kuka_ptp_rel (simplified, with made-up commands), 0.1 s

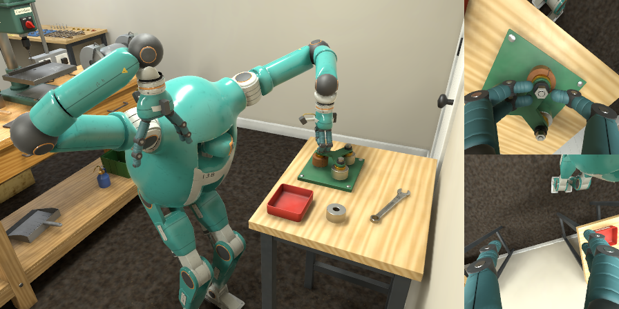R joints 169 103 -94 123 137 -115 -28, 280 -300 1161, 0 0 -100, 0 100 0, 126, tips 0 -75 146, 12 74 147, -12 74 147. L joints 112 98 -80 131 -75 85 -167, 378 286 934, -1 1 -100, -71 71 1, 24, tips 0 21 129, 12 -20 131, -12 -20 131. Torso joints 402. Base. Camera 957 -749 1591, -61 62 -50, 73 68 -5

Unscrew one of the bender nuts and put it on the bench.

L: GRIP(22.7)
L: SET_thumb({thumb_x 0.0, thumb_y -2.5, thumb_z 0.0})
L: SET_index({index_x 0.0, index_y 2.6, index_z -0.4})
L: SET_middle({middle_x 0.0, middle_y 2.6, middle_z -0.4})
